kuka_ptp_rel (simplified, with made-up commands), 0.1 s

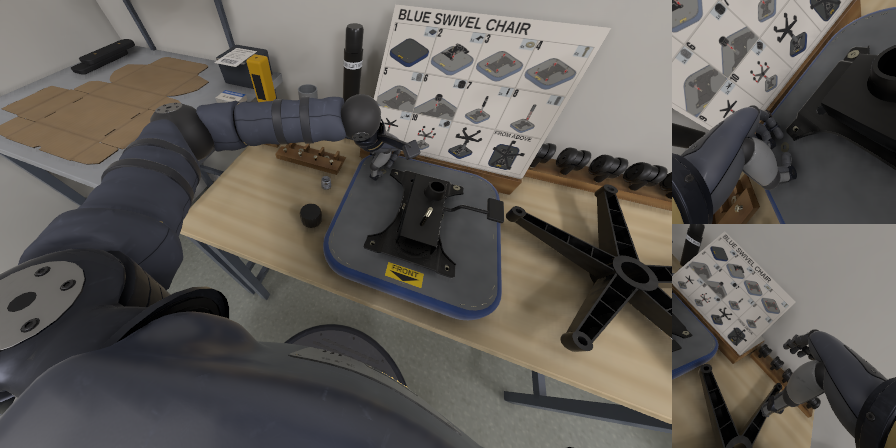R joints 59 86 -29 110 94 -62 5, 510 -386 276, 33 12 -94, 88 32 35, 94, tips 15 -8 124, 21 101 125, 4 101 125, -13 102 122, -27 99 105. L joints 80 35 -83 105 54 -69 53, 570 66 47, 0 0 -100, -93 36 0, 13, tips 17 -27 106, 18 -67 107, 7 -44 74, -10 -40 66, -22 -39 59. Torso joints 470. Base. Head 21 57. Camera 116 25 468, 51 20 -84, 36 -93 0

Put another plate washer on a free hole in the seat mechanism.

R: PTP_REL {A1 0.03, A2 -0.05, A3 0.01, A4 0.00, A5 -0.05, A6 -0.05, A7 0.03}
R: GRIP(94.0)
L: GRIP(6.0)
